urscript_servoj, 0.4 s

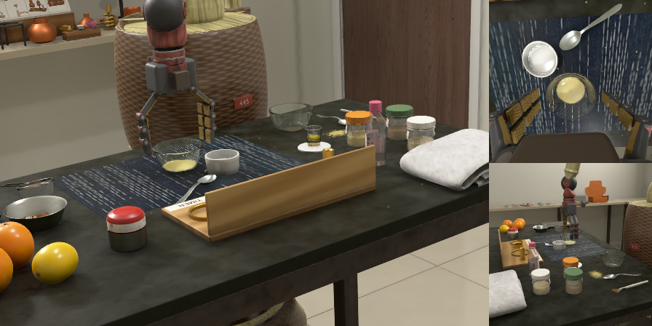R joints 45 30 24 112 1 14 -37, 361 -330 50, 1 0 -100, -16 -99 0, 127. Torso joints 254. Camera 1656 -1291 540, -71 63 -32, 68 73 -6
servoj([0.7892, 0.5222, 0.4118, 1.9507, 0.0210, 0.2471, -0.6537])
rq_move(11)
set_torso([0.254])

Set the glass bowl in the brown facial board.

rq_move(74)
